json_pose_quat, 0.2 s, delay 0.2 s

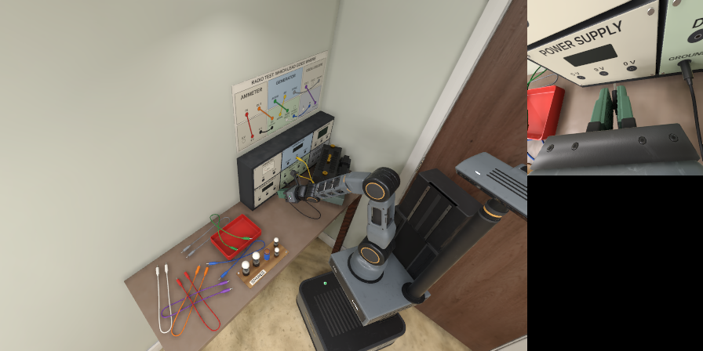R 315 -419 88, 56 -66 -50, -82 -54 -21, 11. Base. Camera 689 394 1039, -24 -69 -68, -95 31 1
{"arm": {"position": [0.315, -0.419, 0.088], "rotation": [0.154, 0.737, -0.455, 0.475], "gripper": 0.011}, "base": [0.000, 0.000, 0.000]}

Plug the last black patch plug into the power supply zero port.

{"arm": {"position": [0.304, -0.447, 0.075], "rotation": [0.151, 0.698, -0.521, 0.467], "gripper": 0.000}}
